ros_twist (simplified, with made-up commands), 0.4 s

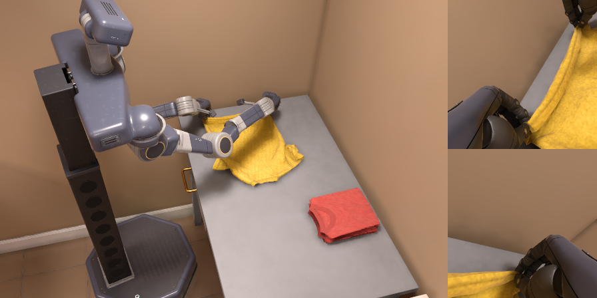R 704 103 858, 23 25 -94, 63 70 34, 0, tips 17 46 121, 19 59 126, 4 55 125, -12 51 122, -28 53 110. L 432 162 858, 13 12 -98, -72 -67 -17, 0, tips 16 -49 120, 23 -58 126, 4 -54 124, -13 -51 121, -28 -52 109. Base. Camera -117 -1156 2180, 30 62 -73, 90 -43 0

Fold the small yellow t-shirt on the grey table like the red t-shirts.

right_twist: {linear: {x: 0.006, y: 0.014, z: -0.023}, angular: {x: -0.02, y: 0.02, z: 0.00}}
right_gripper: {position: 0.000}
right_thumb: {thumb_x: 0.000, thumb_y: 0.000, thumb_z: 0.000}
right_index: {index_x: 0.000, index_y: 0.000, index_z: 0.000}
right_middle: {middle_x: 0.000, middle_y: 0.000, middle_z: 0.000}
right_ring: {ring_x: 0.000, ring_y: 0.000, ring_z: 0.000}
right_little: {little_x: 0.000, little_y: 0.000, little_z: 0.000}
left_twist: {linear: {x: 0.000, y: 0.015, z: -0.024}, angular: {x: -0.04, y: 0.04, z: 0.00}}
left_gripper: {position: 0.000}
left_thumb: {thumb_x: 0.000, thumb_y: 0.000, thumb_z: 0.000}
left_index: {index_x: 0.000, index_y: 0.000, index_z: 0.000}
left_middle: {middle_x: 0.000, middle_y: 0.000, middle_z: 0.000}
left_ring: {ring_x: 0.000, ring_y: 0.000, ring_z: 0.000}
left_little: {little_x: 0.000, little_y: 0.000, little_z: 0.000}
cmd_vel: {linear: {x: 0.000, y: 0.000}, angular: {z: 0.000}}
